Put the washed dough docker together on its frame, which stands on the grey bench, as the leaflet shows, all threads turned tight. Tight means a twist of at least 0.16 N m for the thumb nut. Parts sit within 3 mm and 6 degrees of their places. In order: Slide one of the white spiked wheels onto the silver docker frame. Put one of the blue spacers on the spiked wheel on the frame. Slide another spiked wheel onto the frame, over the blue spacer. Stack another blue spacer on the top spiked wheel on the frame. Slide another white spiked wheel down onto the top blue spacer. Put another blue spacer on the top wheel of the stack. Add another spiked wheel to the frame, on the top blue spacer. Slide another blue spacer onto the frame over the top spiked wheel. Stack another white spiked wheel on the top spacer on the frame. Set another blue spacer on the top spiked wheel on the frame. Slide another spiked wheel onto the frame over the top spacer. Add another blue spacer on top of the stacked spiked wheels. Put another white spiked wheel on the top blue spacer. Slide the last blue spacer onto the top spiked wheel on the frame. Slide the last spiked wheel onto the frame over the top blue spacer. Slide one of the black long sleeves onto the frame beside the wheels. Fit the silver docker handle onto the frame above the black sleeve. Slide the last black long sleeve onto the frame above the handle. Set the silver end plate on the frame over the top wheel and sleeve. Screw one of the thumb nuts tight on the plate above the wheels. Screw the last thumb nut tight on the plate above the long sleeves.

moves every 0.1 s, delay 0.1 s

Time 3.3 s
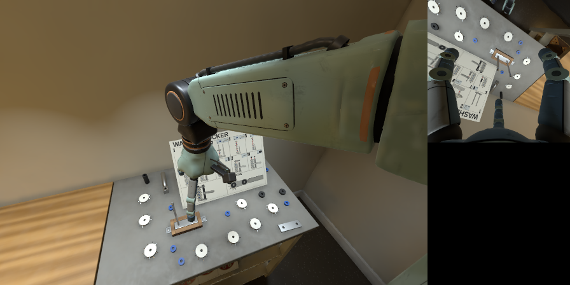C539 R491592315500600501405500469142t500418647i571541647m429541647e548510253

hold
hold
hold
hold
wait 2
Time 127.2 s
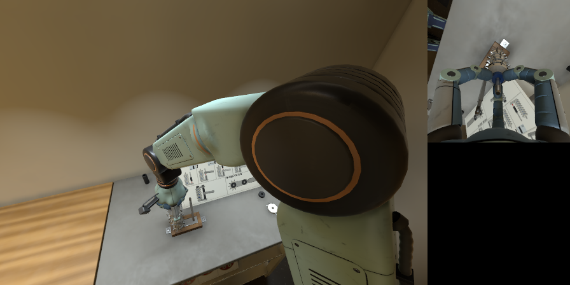C539 R465632322495600499460499591026t500477632i517509632m482508632e522520277

R500469500t500477513i526516513m475516514
R503462501t500479513i520512512m482512511
R519472507499502500500i512507506m488508506
R536487514499504500500
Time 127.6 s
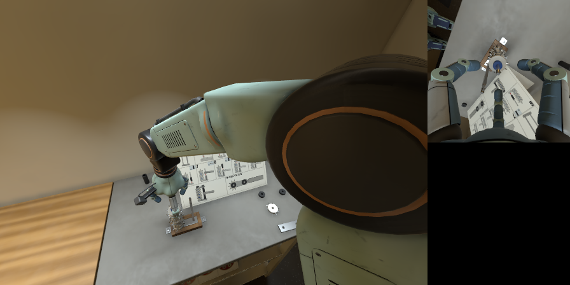C539 R466620323495600499460499592077t500453645i541523645m460523645e526518273

R546502517500505499500
R548510516500504499500
R548515514t500499500
R549517511501499498500
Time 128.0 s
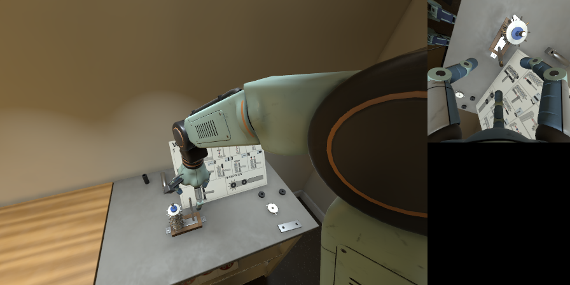C539 R486621330495600499466500594084t500450646i544525646m456525646e534515271

R549519509501497498500
R548519507501496499500
R548520506501495499500
R549520506500494498500
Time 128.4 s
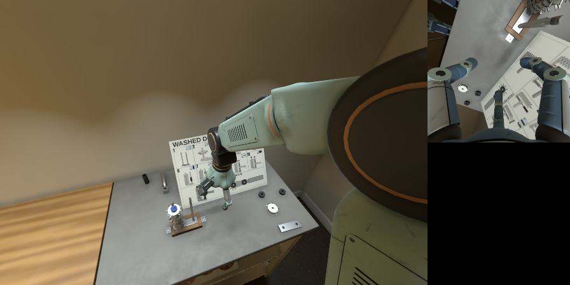C539 R507629334496600499461499592085t500450646i544525646m456525646e538515271

R549520506500494498500
R549520506501494499500
R549520505501494499500
R549520505501494498500
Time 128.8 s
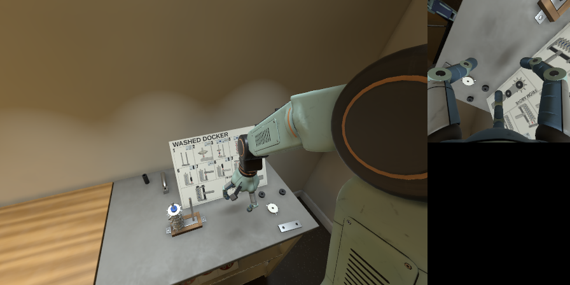C539 R531639336497600499452499588085t500450646i544525646m456525646e542516275

R548521506500494498500
R547521506500494498500
R545522506501494499500
R542522505501495499500
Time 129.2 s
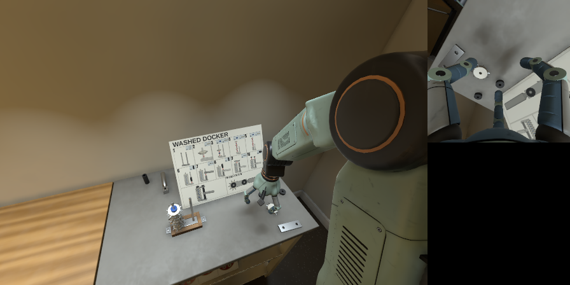C539 R550647338499600499445500584085t500450646i544525646m456525646e546518281

R534521504500496498500
R525521503500497498500
R515519502500498499500
R508516501
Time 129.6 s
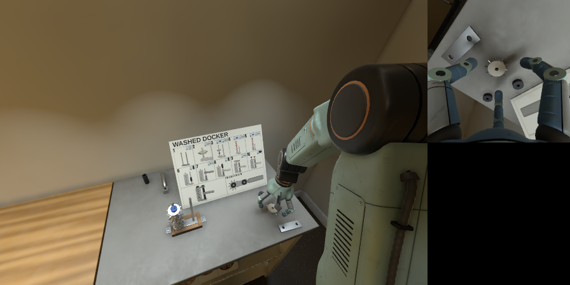C539 R563656340500600499441500580085t500450646i544525646m456525646e551522290

R503509500
hold
hold
hold
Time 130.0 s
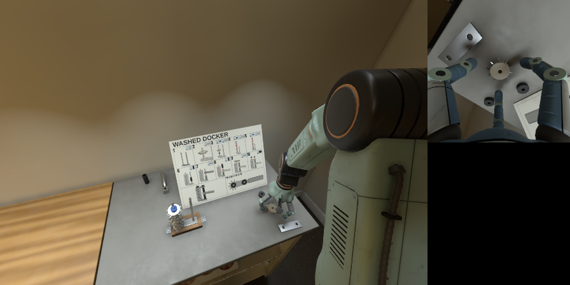C539 R564659340500600499440500580085t500450646i544525646m456525646e552524294

hold
R500511500t500511496i489494494m511494494
R500522500t500512494
R500520500t500512493i489494492m511494492
R500512500501500500500t500512490i489494490m511494490
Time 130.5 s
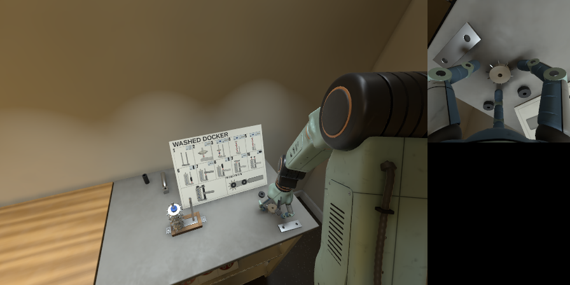C539 R564665340500600499440501580064t500460642i535520641m466520641e553528298

R500508499t500511492i490494492m511494492
R500507500i491495495m509495495
R500504501i492496498m508495498
Rt500502500i499500499m501500499
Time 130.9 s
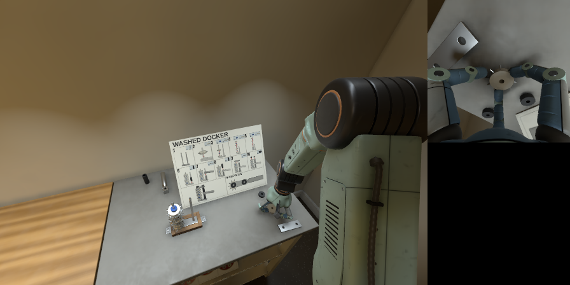C539 R564668340500600500440500580040t500472632i525514633m475514633e553529300

Rt500503500
R500502500t500506500
Rt500510500i499501500
Rt500501499i496499499m503499499
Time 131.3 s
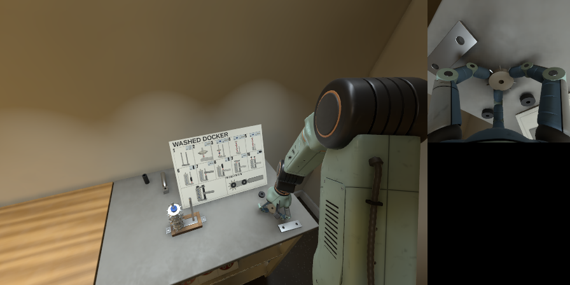C539 R564668340500600500440500580038t500475633i525513632m475513632e553529300

Rt500501498i492497497m508496497
R500500501t500503496i488494494m512493494
R499493500
R497485499
